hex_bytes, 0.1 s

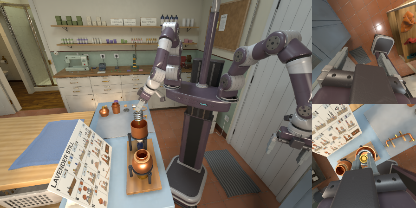R -95 402 691, -47 88 8, 18 1 98, 22. L 542 469 418, 0 100 0, -86 0 50, 94. Base. Camera 1585, 0 48 88, 100 -1 0

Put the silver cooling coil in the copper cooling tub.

7B67FC889800800800FFD800800800800800800000800800800
